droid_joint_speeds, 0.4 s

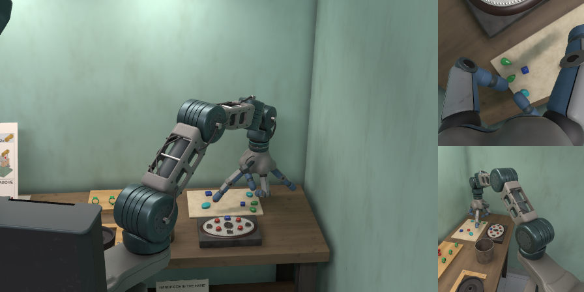R joints 35 -7 45 67 -3 69 -53, 626 -314 34, -2 3 -100, 88 47 0, 19, tips 0 -19 128, 124 0 138, 0 19 128, -124 0 138. Torso joints 502. Base. Camera -1012 -436 951, 90 13 -42, 14 -99 1

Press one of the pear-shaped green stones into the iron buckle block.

[0.01, -0.03, 0.09, 0.12, 0.04, -0.22, -0.10, 0.88, 0.000, 0.000, 0.000, 0.000, 0.000, 0.000, 0.000, 0.000, 0.000, 0.000, 0.000, 0.000, 0.000, 0.000, 0.000, 0.000]
